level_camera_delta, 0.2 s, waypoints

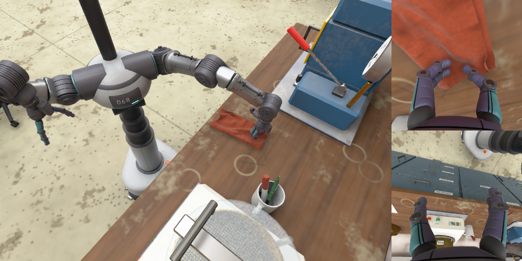R -374 513 342, 17 98 -6, 34 0 94, 83, tips 0 -50 96, 8 49 97, -8 49 97. L 246 719 451, 3 100 1, 89 -3 45, 16, tips 0 14 96, 8 -13 97, -8 -13 97. Camera 738, 1 84 55, 100 -1 0

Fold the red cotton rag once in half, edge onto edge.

R500500500 L504507502500500500508t500505500i500494500m500493500
